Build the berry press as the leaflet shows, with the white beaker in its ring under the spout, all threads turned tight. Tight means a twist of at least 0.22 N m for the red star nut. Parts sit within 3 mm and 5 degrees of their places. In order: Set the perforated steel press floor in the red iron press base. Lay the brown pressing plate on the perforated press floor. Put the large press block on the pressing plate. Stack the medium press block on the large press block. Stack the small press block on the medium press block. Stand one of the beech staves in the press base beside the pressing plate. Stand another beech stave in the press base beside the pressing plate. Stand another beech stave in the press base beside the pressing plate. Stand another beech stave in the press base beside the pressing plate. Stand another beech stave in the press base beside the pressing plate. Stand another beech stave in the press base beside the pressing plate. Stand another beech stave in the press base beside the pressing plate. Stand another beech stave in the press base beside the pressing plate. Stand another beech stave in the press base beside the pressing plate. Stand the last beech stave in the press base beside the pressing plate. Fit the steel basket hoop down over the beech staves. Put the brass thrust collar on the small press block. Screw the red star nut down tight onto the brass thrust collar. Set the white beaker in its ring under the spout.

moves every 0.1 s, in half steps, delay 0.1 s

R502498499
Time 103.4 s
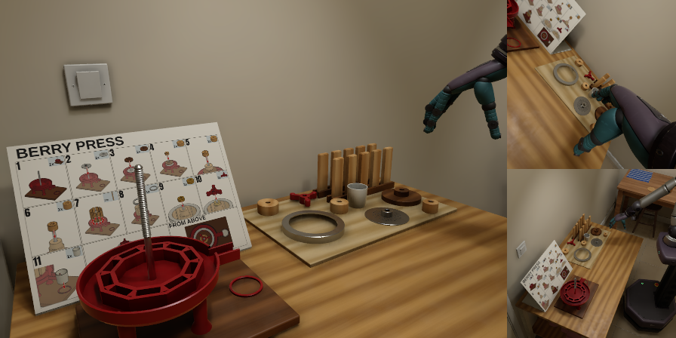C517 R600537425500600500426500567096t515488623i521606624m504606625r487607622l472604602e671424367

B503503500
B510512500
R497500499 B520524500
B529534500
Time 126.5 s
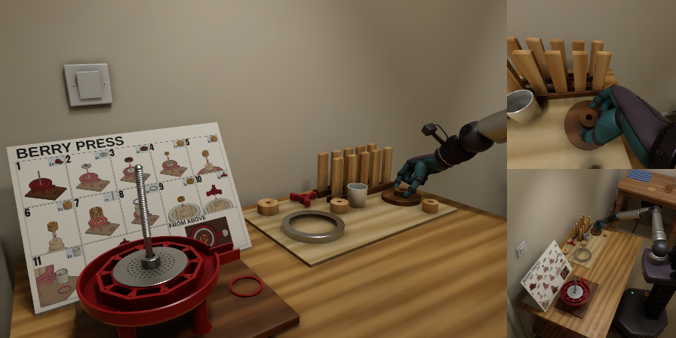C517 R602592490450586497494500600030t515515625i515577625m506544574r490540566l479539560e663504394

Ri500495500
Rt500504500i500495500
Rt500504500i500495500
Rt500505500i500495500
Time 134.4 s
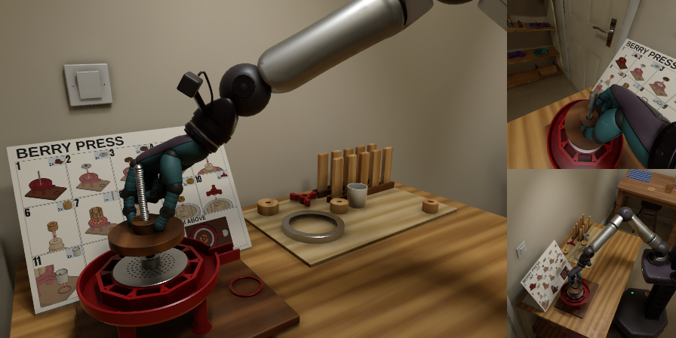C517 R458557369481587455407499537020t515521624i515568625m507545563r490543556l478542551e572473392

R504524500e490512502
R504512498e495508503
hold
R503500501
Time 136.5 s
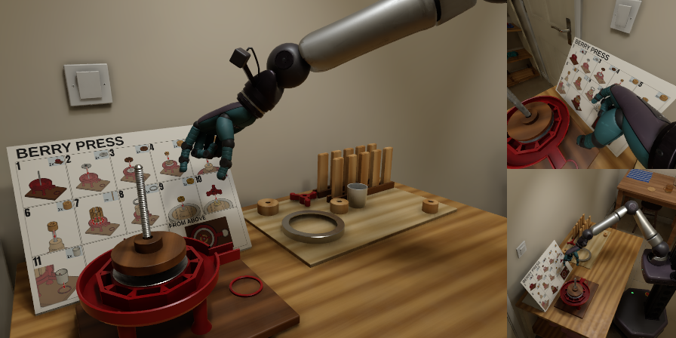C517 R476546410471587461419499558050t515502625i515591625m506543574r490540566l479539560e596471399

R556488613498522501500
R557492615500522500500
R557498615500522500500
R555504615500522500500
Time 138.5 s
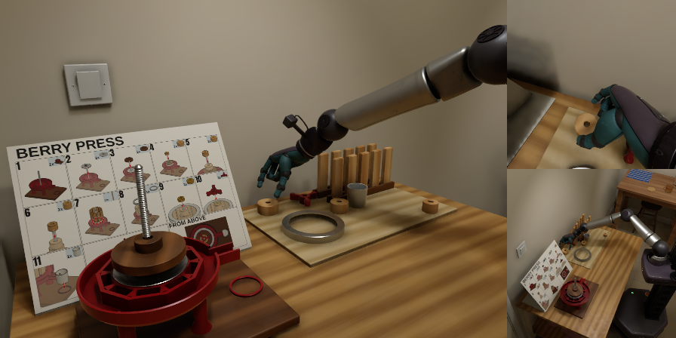C517 R507583476456587477453500588050t515502625i515591625m506543574r490540566l479539560e606502413

hold
hold
hold
R498498496
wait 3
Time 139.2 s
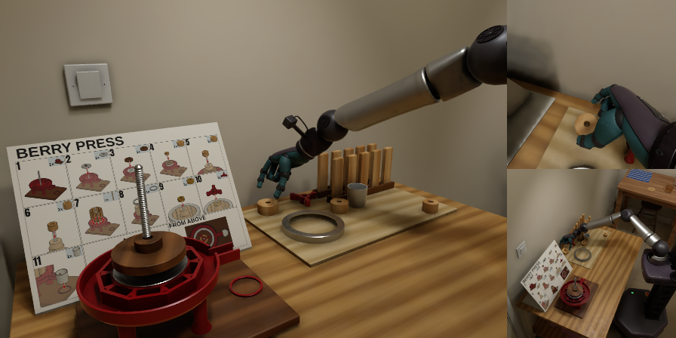C517 R506583476456587477453499588050t515502625i515591625m506543574r490540566l479539560e606502413

R501508497
R500522496
R500540496498500501500
R500550496
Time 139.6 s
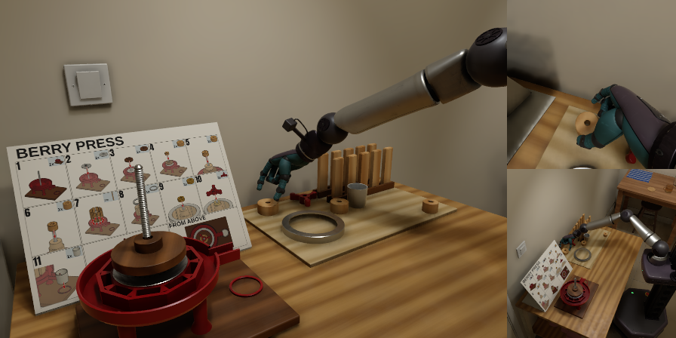C517 R506587476456587476453500588050t515502625i515591625m506543574r490540566l479539560e606504413

R501548497
R500536496
R501520497
R501508497
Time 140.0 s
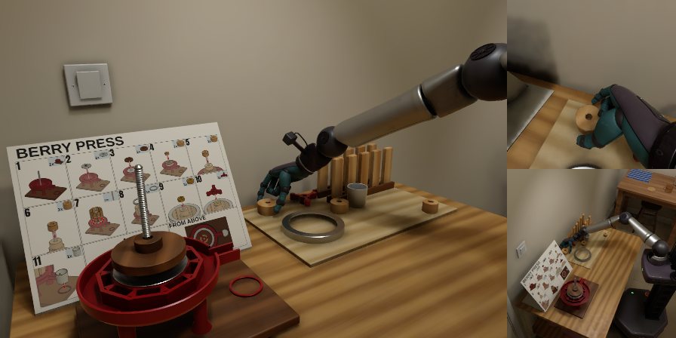C517 R506593475456586476453500588050t515502625i515591625m506543574r490540566l479539560e605509414

hold
hold
Rt500504500i500494500
hold
Rt500504500i500494500
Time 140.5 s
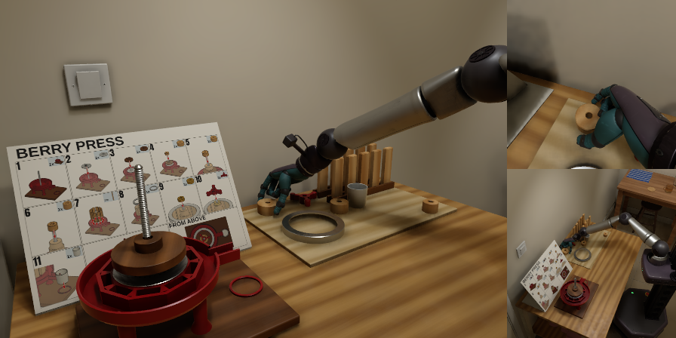C517 R506594475456586476453500588045t515505625i515586625m506543574r490540566l479539560e605510414

Rt500504500i500495500
Rt500504500i500495500
Rt500504500i500495500
Rt500503500i500495500
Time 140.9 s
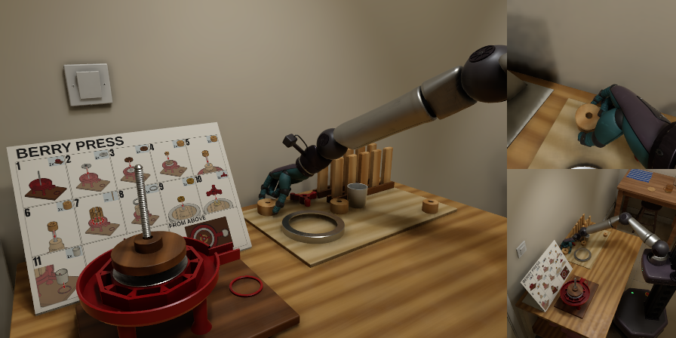C517 R506594475456586476453500588038t515509625i515581625m506543574r490540566l479539560e605510414

Rt500504500i500495500
Rt500500499i500499500
Rt500505500i500495500m500500499r500500499l500500499
Rt501509500i501491499m500500497r500500497l500500497
Rt501512500i501489499
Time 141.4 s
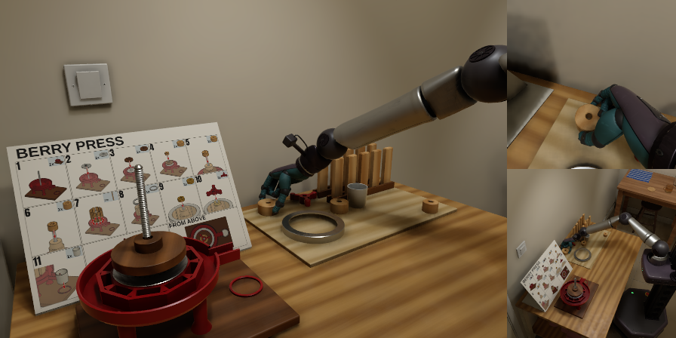C517 R506594475456586476453500588036t515510624i515579625m506543574r490540565l479539559e605510414

R499496498m500500497r500500497l501500497
R499484498t501513499i501488499m500500497r500500497l501501498
R499464498m500500497l501501498
R501434497i501487498m500500497r500500497l500500498
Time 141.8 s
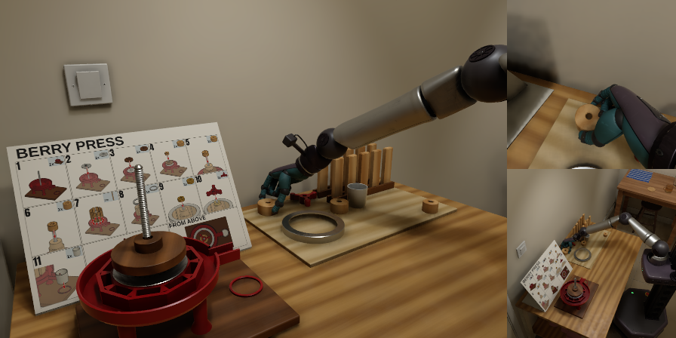C517 R506591475456586476453500588035t515511625i515579626m506543569r490540561l479540555e605508414

R500408496m500500497r500500497l500500498e509442491
R494388483500498500500e511428486
R488378468500494500500m500500497r500501498l500501498
R479380450499490498500
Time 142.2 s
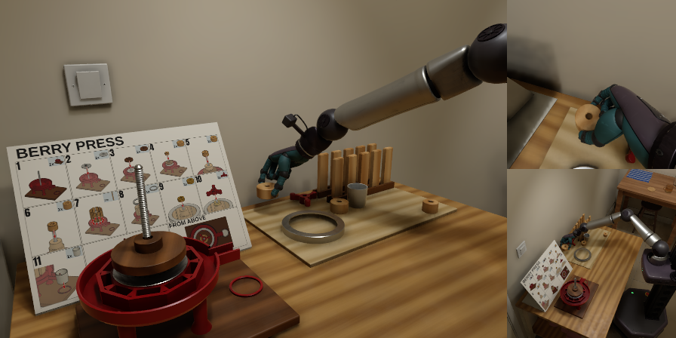C517 R505574473456586476452500588035t515511625i515578625m506543566r490540558l479540553e607496411

R470386435499486498500
R463396420500482500500t500512499m500501498r499501498l500501498
R459404411500482500500
R458414405500480500500
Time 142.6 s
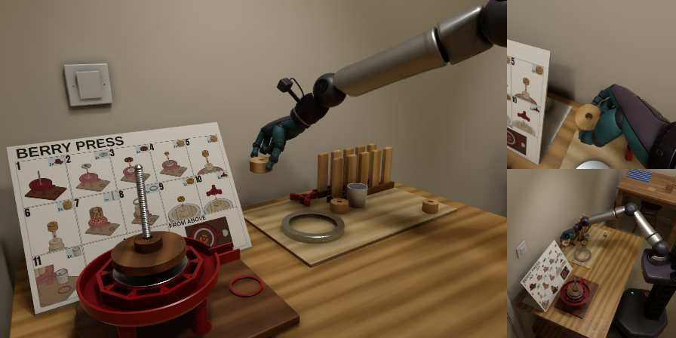C517 R500557462458587473445500584035t515511625i515578625m506544564r490541557l478541551e607482406

R454420400500480500500m500501499r500502499
R453428394498480501500
R453434392498480501500e488460475
R452438390500480500500e487464475
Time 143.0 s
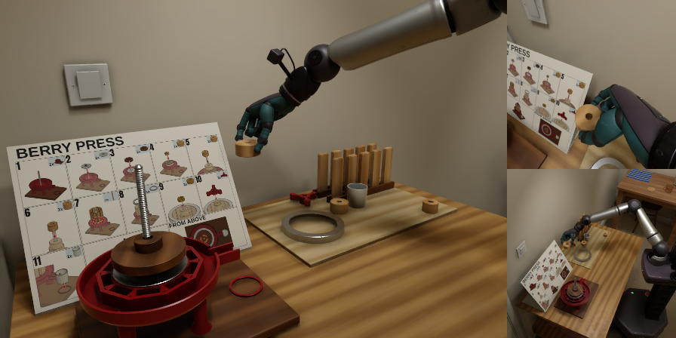C517 R491542442462586467435500576036t515511625i515578625m506545562r490543556l478542551e606472401

R449442389500480500500
R448446387500480500500
R447450385500480500500
R449454385500478500500
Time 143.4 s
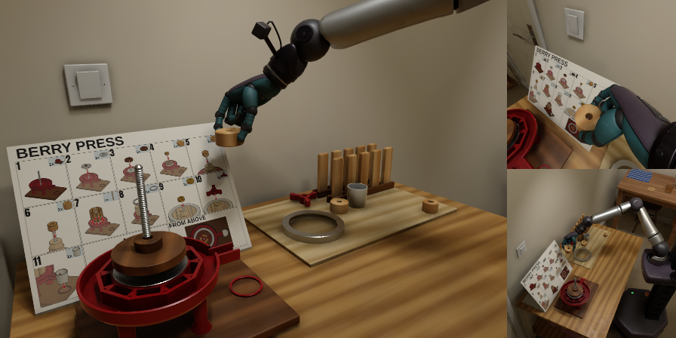C517 R482532423467587463426500567036t515511625i515578625m506545562r490543556l478542551e602465396

R448456383500478500500
R448460381498478501500
R448464381498478501500e460486481
R448468381500478500500e457492482
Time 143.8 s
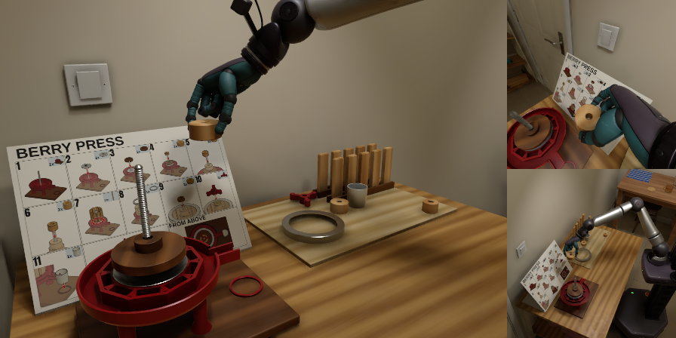C517 R474526404471587459419500558036t515511625i515578625m506545562r490543556l478542551e596461391

R448472381500478500500e452494482
R448478381500478500500e449498484
R447486385500478500500
R454496400500480500500
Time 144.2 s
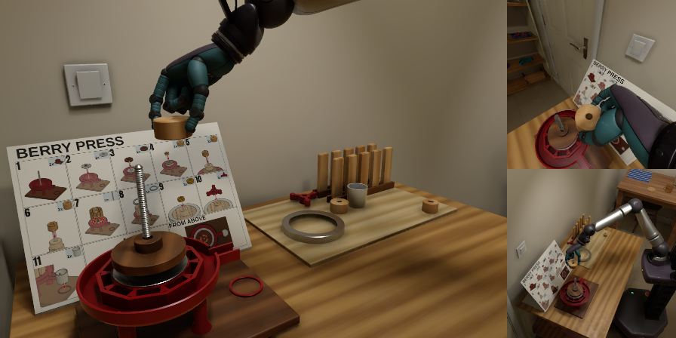C517 R464522383477587456411500546036t515511625i515578625m506545562r490543556l478542551e587460388

R465508419500482500500
R481518449
R492520473
R499516489
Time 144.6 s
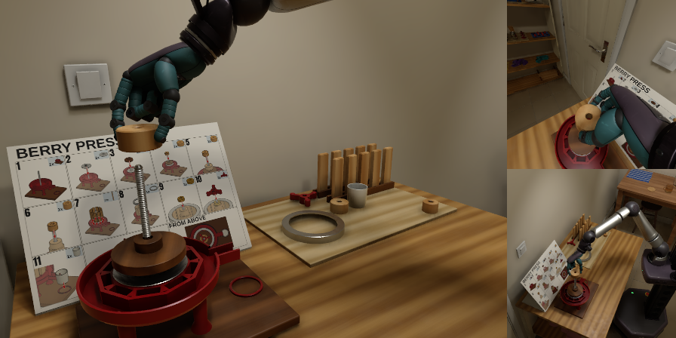C517 R458524370482587454407501538036t515511625i515578625m506545562r490543556l478542551e581462387

hold
hold
hold
Rt502512499
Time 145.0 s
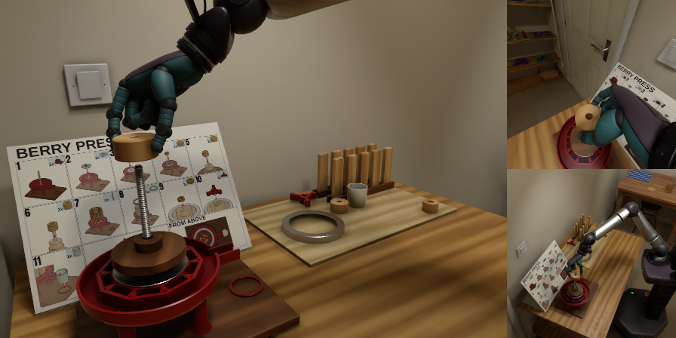C517 R458525369482587454407501538036t515511625i515578625m506545562r490543556l478542551e580462387

hold
hold
R503498501
R503498503
hold
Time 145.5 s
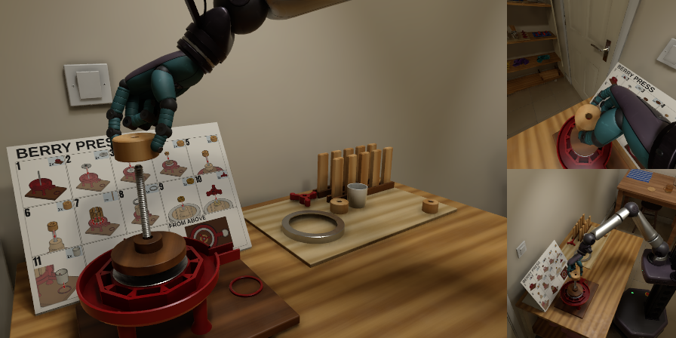C517 R458525369482587454407501538036t516511625i515578625m506545562r490543556l478542551e580462387

hold
hold
R504506498500500504500
R504514498499500507500
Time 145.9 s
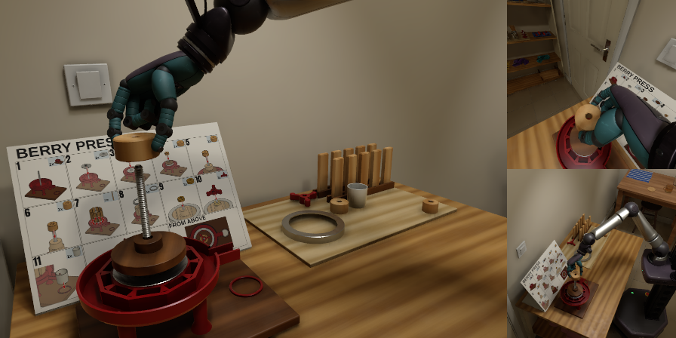C517 R458526369481586454407500538036t516511625i515578625m506545562r490543556l478542551e581462387

R504522498
R502528499
R502540499
R502550499t500513499i501488499
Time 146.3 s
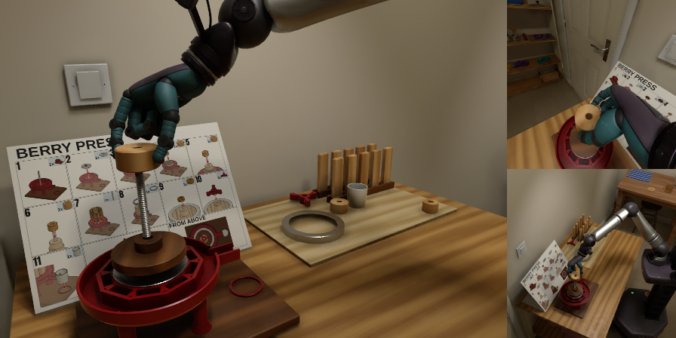C517 R458531369479586453407498538036t516511625i515578625m506545562r490543556l478542551e580464389

R503564501
R503574501501500502500
R502580499
R504578498
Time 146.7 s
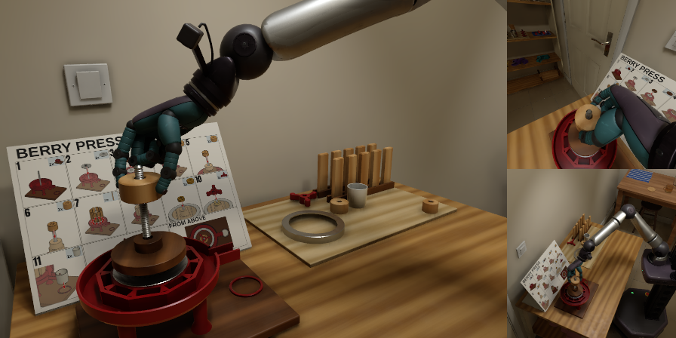C517 R458544369479586453407498537036t515511625i515578626m506545562r490543556l478542551e577468391

R504566498
R504552500
R503536501
R503524501
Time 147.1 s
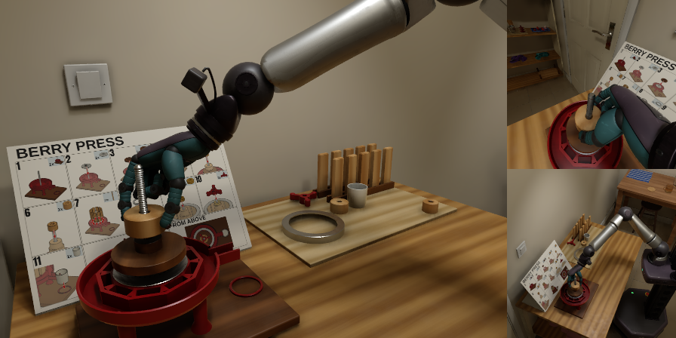C517 R458555369479586453407497537036t515511625i515578626m506545562r490543556l478542551e574472393

R502514499
hold
hold
R502502499t500509499i501491499
R502500499t500503500i500497500
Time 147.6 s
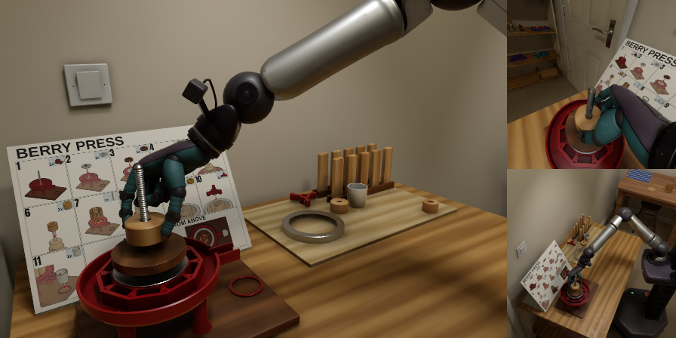C517 R458556369479586453407497538036t516511625i515578626m506545562r490543556l478542551e574473393

R502488499t500499500i500501500e504504505
R505474502t500497500i500503500e513498505
R516468521t500495500i500505500e527498512
R534472546504498498500t499489500i500513500m500499505r500498504l500499504e542500520
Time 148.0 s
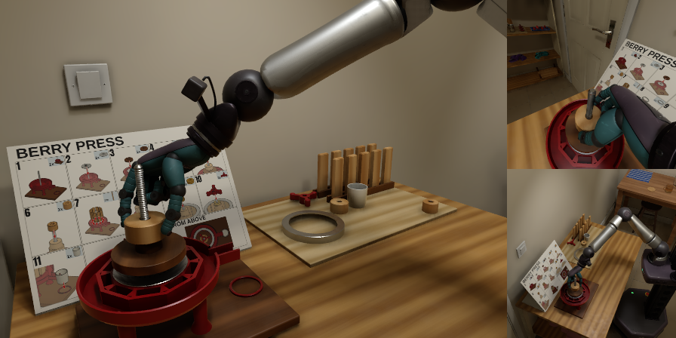C517 R458554370479586453407497537039t516509624i515581626m506545562r490543556l478542551e576473393

R553482572507496497500t499494500i500510500m500498507l500499503e558508531
R570490589513494494500m500499508r500498507l501498506e571512535
R582498597515494493500t500501500m500500506r500500504l500499503
R587504599515494493500t500501500m500500505r500500503
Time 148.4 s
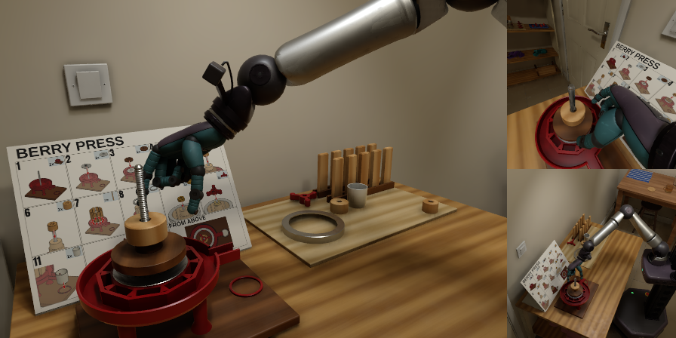C517 R467551383482589458406498535050t515502625i515591626m506543570r490541561l478540555e587474399

R589508598515494493500r500500502l500500502
R590512595517492494500r500500502
R590514595517492494500i500499500m500500501r500500502
R590516595517492494500r500500502l501500502
